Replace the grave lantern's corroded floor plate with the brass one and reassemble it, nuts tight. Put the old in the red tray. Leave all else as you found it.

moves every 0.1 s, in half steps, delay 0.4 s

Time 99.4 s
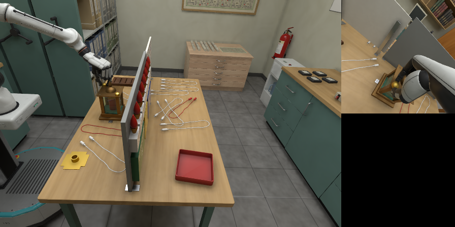C535 R404639523502600491600498499009t521544676i522587678m509562594r486558583l470558575e276542497

hold
Ri502489497m500500501r500500501
Rt501504499i501496499m500499503r500499502l500500502
Rt500495500i500505500m500499504r500499503l500499503
Rm500500504r500499503
Rm500500504r500499503l501499503
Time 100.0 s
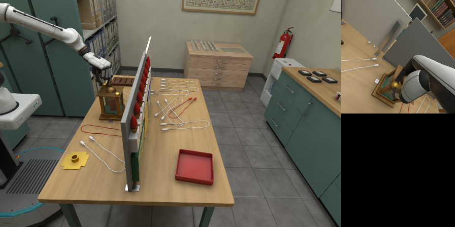C535 R404639523502600491600498499011t521544676i522587678m509564589r486560580l469559573e276542497

Rr500499503
Rm500500502l501500502
Rt500501500i500498500m500500502r500500502
Rt500506499i500494499m500500502l500500501
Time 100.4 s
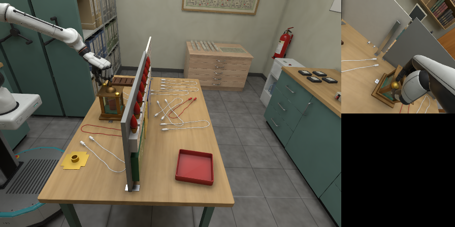C535 R404639523502600491600498500016t521540676i522591678m509563594r486559584l469558576e276542497

Rt501512498i501488498m500500502r500500502l500500501
Rt501515497i501486497
Rt498512498i502488498l501500501
Rt497512498i503488497m499500501
Rt496513497i504488496
